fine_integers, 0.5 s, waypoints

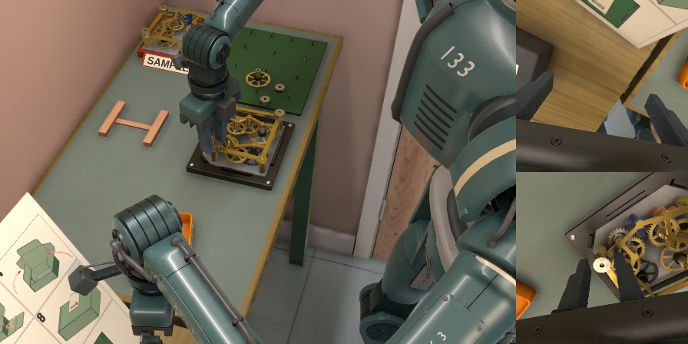R 423 -218 66, -2 0 -100, -58 -82 1, 29. L 456 205 137, 0 0 -100, 0 -100 0, 110. Base. Camera 331 665 940, 1 -68 -73, -100 -3 1
42337,-21830,6617,29911,-9501,-348,2855,45620,20466,13674,31415,-2,-5,11000,0,0,0

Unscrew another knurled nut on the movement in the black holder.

42343,-21889,6584,27363,-15190,-300,0,45625,20455,13698,31414,-4,1,11000,-20,-5,0
